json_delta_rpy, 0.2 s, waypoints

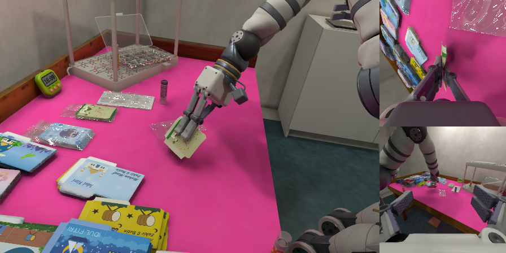R 312 -113 292, 24 97 -7, 97 -24 3, 120. L 337 414 62, -4 63 -78, -6 -78 -62, 1. Camera -70 759 413, 64 -55 -53, -60 -79 11

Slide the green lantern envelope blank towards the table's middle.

{"right": {"position": {"x": 0.0, "y": 0.1, "z": 0.0}}, "left": {"position": {"x": -8.8, "y": -10.9, "z": -3.0}, "rotation": {"roll": 5.8, "pitch": -2.5, "yaw": 5.4}, "grip": 0.00}}
